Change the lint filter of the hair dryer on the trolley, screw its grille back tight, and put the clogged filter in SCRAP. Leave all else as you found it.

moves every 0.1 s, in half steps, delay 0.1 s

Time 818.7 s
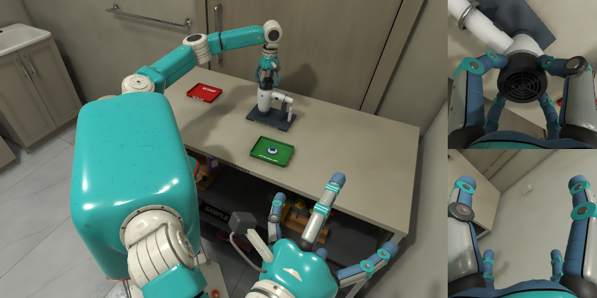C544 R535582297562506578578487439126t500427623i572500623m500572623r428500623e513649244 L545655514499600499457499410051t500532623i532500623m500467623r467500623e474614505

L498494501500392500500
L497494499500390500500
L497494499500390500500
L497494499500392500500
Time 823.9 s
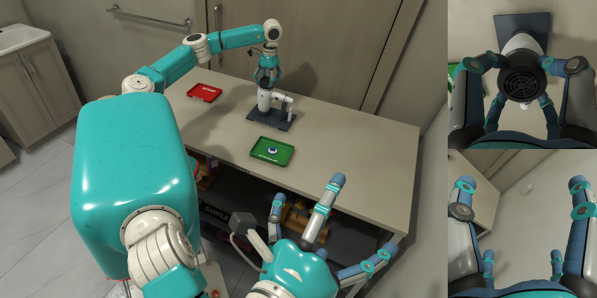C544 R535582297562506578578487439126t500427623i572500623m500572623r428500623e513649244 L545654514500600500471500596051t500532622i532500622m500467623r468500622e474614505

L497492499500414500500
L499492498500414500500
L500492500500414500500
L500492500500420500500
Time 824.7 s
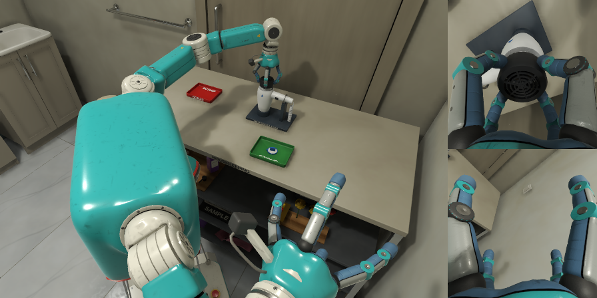C544 R535582297562506578578487439126t500427623i572500623m500572623r428500623e513649244 L545653514500600499403500524051t500532622i532500622m500468622r468500622e474614505

L499474498
L496452498502502499500
L478450490507512489500
L456460480516522479500
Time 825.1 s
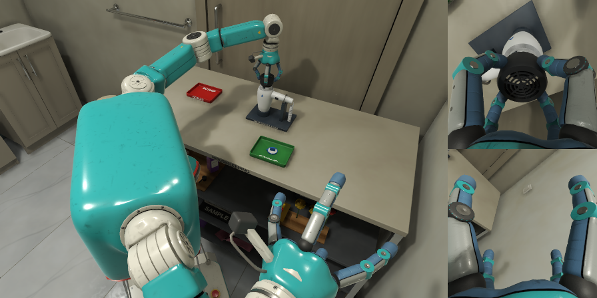C544 R535582297562506578578487439126t500427623i572500623m500572623r428500623e513649244 L545648514500600500403500525051t500532622i532500622m500468622r468500622e475611504

L441474475522530475500
L436494470527536475500
L437510468530540473500
L433524465538544473500
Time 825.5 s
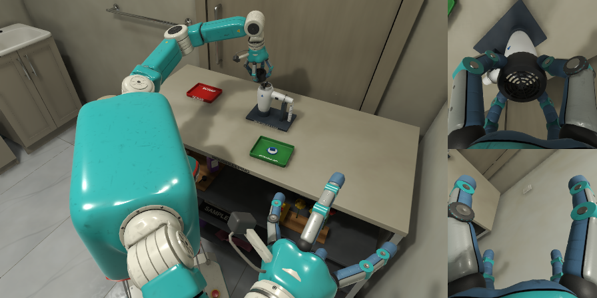C544 R534582297562506578578487439126t500427623i572500623m500572623r428500623e513649244 L534643509519597514412511545051t500532622i532500622m500468622r468500622e455609514

L426538465545548474500
L429550463534542487500
L438562465512526505500
L452570473490506522500
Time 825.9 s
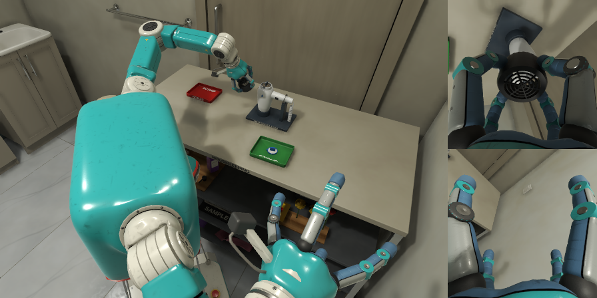C544 R534582297562506578578487439126t500427623i572500623m500572623r428500623e513649244 L520651502542585531433507574051t500532622i532500622m500468622r468500622e432607517

L462572483469488534500
L471578487464490542500
L478584490471510545500
L483584494477520539500
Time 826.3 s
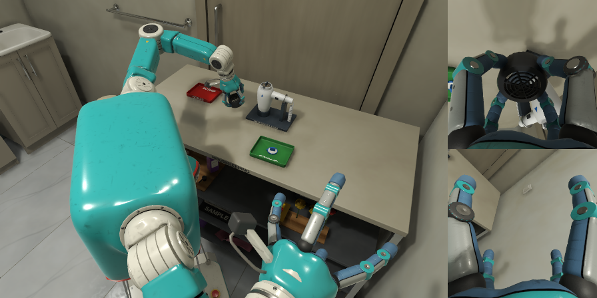C544 R534582297562506578578487439126t500427623i572500623m500572623r428500623e513649244 L511668498522596516431504572051t500532622i532500622m500468622r468500622e432611518

L489576497483518526500
L494562497489512516500
L496548498
L497530499
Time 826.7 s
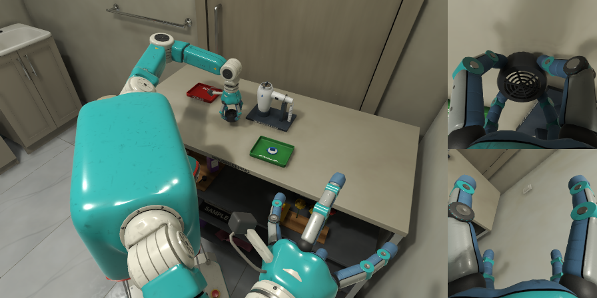C544 R535582297562506578578487439126t500427623i572500623m500572623r428500623e513649244 L508685496501600500441500580051t500532622i532500622m500468622r468500622e439619518

hold
L500500500500500500500
hold
hold
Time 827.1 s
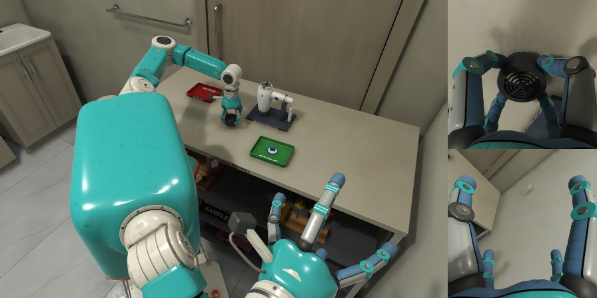C544 R534582297562506578578487439126t500427623i572500623m500572623r428500623e513649244 L507690496500600500441500581051t500532622i532500622m500468622r468500622e440622518

L499502498
L499512498
L500518500
L498516501
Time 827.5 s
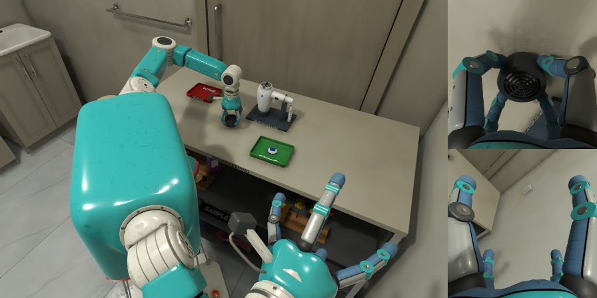C544 R534582297562506578578487439126t500427623i572500623m500572623r428500623e513649244 L507691496500600500441500581051t500532622i532500622m500468622r468500622e440622518

L497510499
hold
hold
Lt500477491i467500484m501533484r533500485
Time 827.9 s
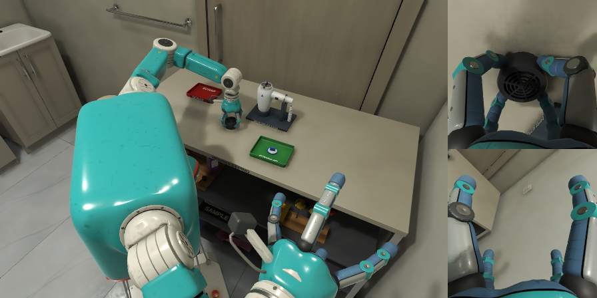C544 R535582297562506578578487439126t500427623i572500623m500572623r428500623e513649244 L507694496500600500441500581051t500532622i532500622m500468622r468500622e440624518

Lt500489497i483500495m500517495r517500495
Lt500501500i500500501m500500501r500500501
Lt500502500i501500500m500499500r499500500
L500494500t500503500i502500500m500498500r498500500
L500472500t500503499i503500499m500497499r497500499
L501444502502504499500t500505500i506500500m500494500r494500500
L505420501510514489500
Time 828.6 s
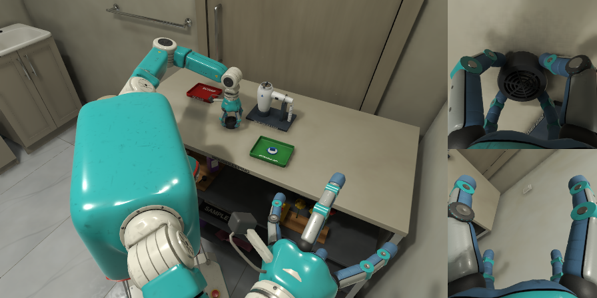C544 R535582297562506578578487439126t500427623i572500623m500572623r428500623e513649244 L508692496500600500441500581058t500536622i535500623m500465623r465500623e440622518

L512404505518528480500
L525408511526540473500t500502501
L535420516533548469500
L543430519538554473500
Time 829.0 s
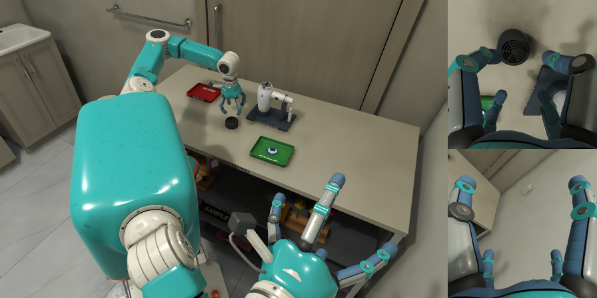C544 R534582297562506578578487439126t500427623i572500623m500572623r428500623e513649244 L511673498514598512457496590067t500540623i540500623m500460623r460500623e436614518

L550434522535556481500
L557438527523558503500
L562440531508558525500
L565446531496556540500e591498486
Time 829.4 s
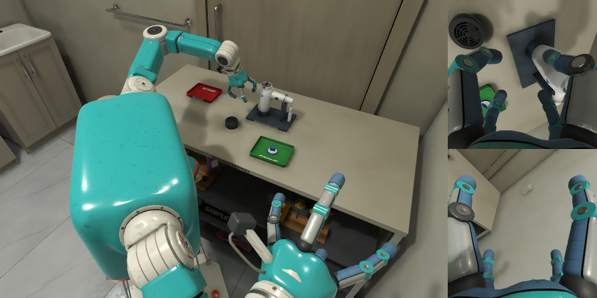C544 R534582297562506578578487439126t500427623i572500623m500572623r428500623e513649244 L522659503533591523497476597068t500541623i540500623m500460623r460500623e437611517

L564450530488552542500
L560456527485544537500
L556464528486534531500
L550472526490524522500
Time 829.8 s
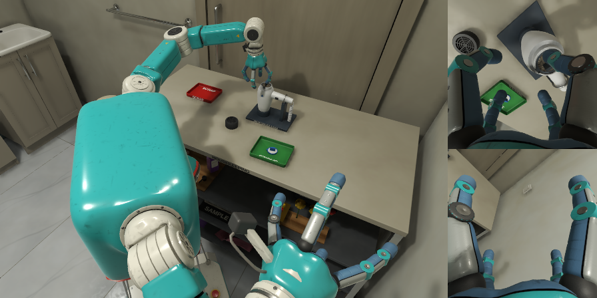C544 R535582297562506578578487439126t500427623i572500623m500572623r428500623e513649244 L536648509511599507539490591068t500541623i540500623m500460623r460500623e460611512

L543484521494514510500
L528494516498506504500
L511496510
hold
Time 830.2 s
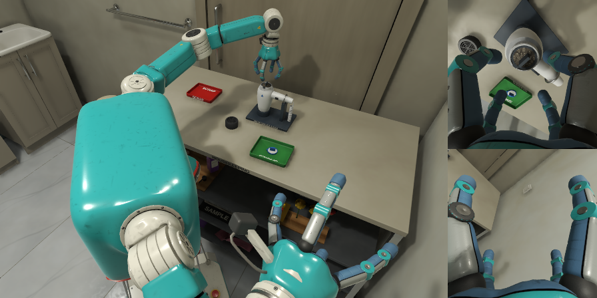C544 R535582297562506578578487439126t500427623i572500623m500572623r428500623e513649244 L545645513500600500551500586068t500541623i540500623m500460623r460500623e475609504

hold
hold
L498514501502496499500t500495500i495500500m500505500r505500500
L497530502
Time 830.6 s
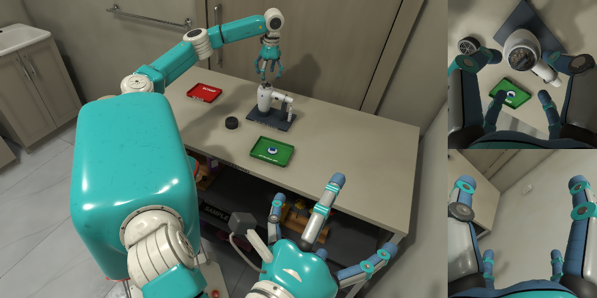C544 R535582297562506578578487439126t500427623i572500623m500572623r428500623e513649244 L545644514500600500551500586068t500541623i540500623m500460623r460500623e476609503

L497534502499496498500t500495500i495500500m500505500
L497530499t500495500i495500500m500505500r505500500
L499524498t500494500i495500500m500505500r505500500
L499518498t500494500i495500500m500505500r505500500
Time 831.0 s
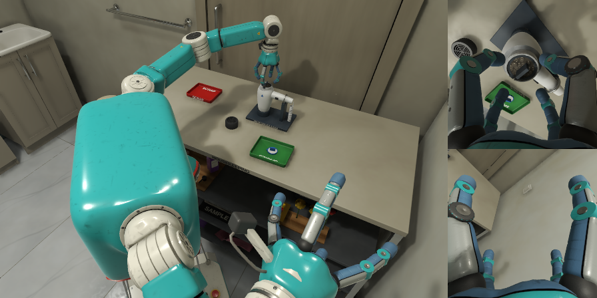C544 R535582297562506578578487439126t500427623i572500623m500572623r428500623e513649244 L545652514501600500549500587057t500535623i535500623m500464623r465500623e474613505

Lt500494500i495500500m500505500r505500500
L498502501t500494500i495500500m500505500r505500500
L498498501t500494500i495500500m500505500r505500500
Lt500494500i495500500m500505500r505500500
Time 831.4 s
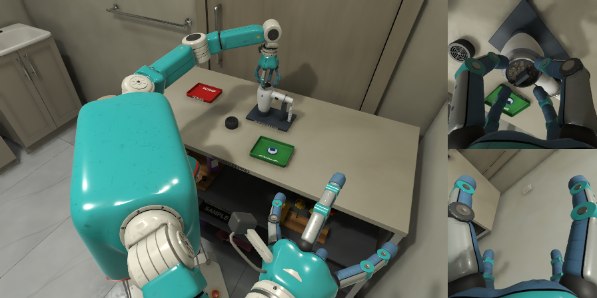C544 R535582297562506578578487439126t500427623i572500623m500572623r428500623e513649244 L545654514501600500549500587044t500528623i530500623m500470623r470500623e474614505

Lt500494500i495500500m500505500r505500500
Lt500494500i495500500m500505500r505500500
Lt500494500i495500500m500505500r505500500
Lt500494500i495500500m500505500r505500500
